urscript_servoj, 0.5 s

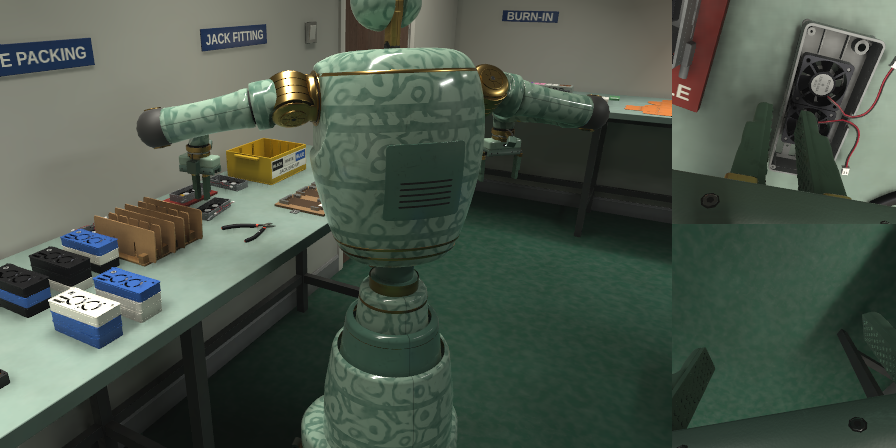R joints -34 75 30 118 105 -100 52, 325 -473 65, 0 0 -100, 0 100 0, 110. L joints 53 74 -58 102 -133 96 -39, 429 441 49, 0 1 -100, -57 -82 -1, 18. Torso joints 302. Base. Camera -1173 489 607, 89 -25 -38, -27 -96 0
servoj([-0.5937, 1.3142, 0.5176, 2.0682, 1.8267, -1.7520, 0.9039]) # right
rq_move(0) # right
servoj([0.9229, 1.2946, -1.0130, 1.7771, -2.3273, 1.6806, -0.6746]) # left
rq_move(212) # left
set_torso([0.302])
set_base([0.000, 0.000, 0.0000])

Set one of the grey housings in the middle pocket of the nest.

servoj([0.8803, 1.2731, -1.0223, 1.7489, -2.3313, 1.6153, -0.6507]) # left
